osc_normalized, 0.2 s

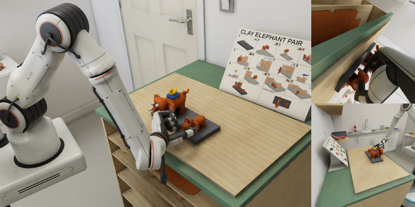R 563 -179 71, 99 6 -16, -10 97 -21, 14, tips 25 42 154, 25 90 156, 9 64 89, -15 61 79, -31 60 72. Base. Camera 64 -934 730, 38 76 -52, 86 -50 -11

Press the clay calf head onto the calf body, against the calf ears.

[0.000, 0.000, 0.000, 0.000, 0.000, 0.000, 0.99, 0.000, 0.000, 0.000, 0.000, 0.000, 0.000, 0.000, 0.000, 0.000, 0.000, 0.000, 0.000, 0.000, 0.000, 0.000, 0.000, 0.000, 0.000]
